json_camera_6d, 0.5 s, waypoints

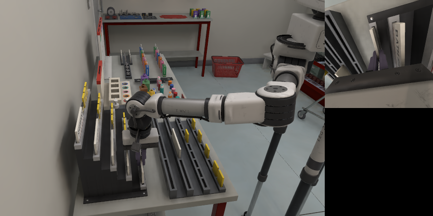R -73 181 844, -3 85 52, -99 6 -16, 5. Base. Camera 656, 3 -86 -52
{"arm": {"position": [-0.073, 0.181, 0.844], "rotation": [0.169, 0.517, -0.839, -0.985, 0.063, -0.160], "gripper": 0.005}, "base": [0.000, 0.000, 0.000]}

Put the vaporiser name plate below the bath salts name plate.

{"arm": {"position": [-0.073, 0.193, 0.851], "rotation": [0.170, 0.516, -0.840, -0.985, 0.063, -0.160], "gripper": 0.000}, "base": [0.000, 0.000, 0.000]}
